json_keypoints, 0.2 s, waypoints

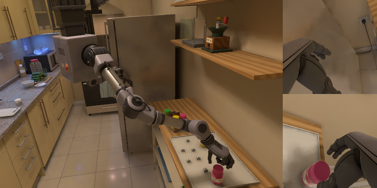R 335 -797 991, 0 0 -100, 51 -86 0, 65, tips 15 7 124, 24 87 126, 5 87 125, -11 40 66, -27 38 60. L 592 425 1005, 0 0 -100, -100 0 0, 96, tips 15 12 123, 26 -105 124, 5 -106 125, -16 -106 122, -40 -102 103. Base. Camera -394 -1203 1699, 54 75 -38, 80 -60 -6
{"right": {"points": [335.4, -797.3, 1110.9, 313.7, -760.5, 991.0, 357.2, -833.9, 990.9], "thumb": [14.9, 6.7, 124.5], "index": [24.1, 86.9, 125.5], "middle": [5.0, 87.1, 125.4], "ring": [-11.3, 40.3, 65.9], "little": [-27.1, 37.7, 59.6]}, "left": {"points": [592.5, 424.7, 1125.1, 534.5, 424.7, 1005.1, 650.5, 424.7, 1005.1], "thumb": [15.0, 12.0, 123.1], "index": [25.9, -105.4, 124.4], "middle": [5.0, -106.2, 125.3], "ring": [-16.1, -106.3, 121.7], "little": [-39.7, -102.0, 103.2]}, "base": [0.0, 0.0, 0.000]}

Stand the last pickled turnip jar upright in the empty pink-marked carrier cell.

{"right": {"points": [335.4, -797.2, 1106.5, 313.8, -760.7, 986.5, 357.1, -833.6, 986.4], "thumb": [14.9, 8.6, 124.5], "index": [23.9, 85.5, 125.5], "middle": [5.0, 85.2, 125.4], "ring": [-11.4, 40.3, 66.0], "little": [-27.3, 37.6, 59.7]}, "left": {"points": [592.7, 424.7, 1125.0, 534.7, 424.6, 1005.0, 650.7, 424.7, 1005.0]}}
